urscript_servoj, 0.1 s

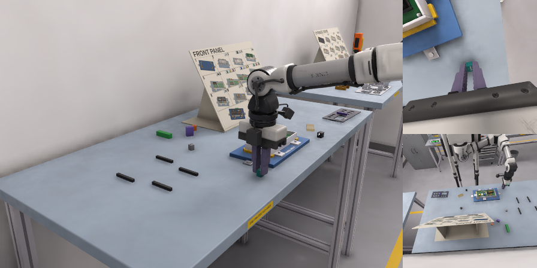R joints -107 105 100 109 78 76 -83, 522 379 22, 0 -1 -100, -99 11 0, 13. Torso joints 610. Base. Camera 132 1143 416, 57 -75 -34, -80 -60 0
servoj([-1.8654, 1.8323, 1.7485, 1.9063, 1.3626, 1.3215, -1.4522])
rq_move(226)
set_torso([0.610])
set_base([0.000, 0.000, 0.0000])

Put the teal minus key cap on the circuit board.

servoj([-1.8744, 1.8594, 1.7123, 1.9044, 1.3255, 1.3477, -1.4341])
rq_move(255)
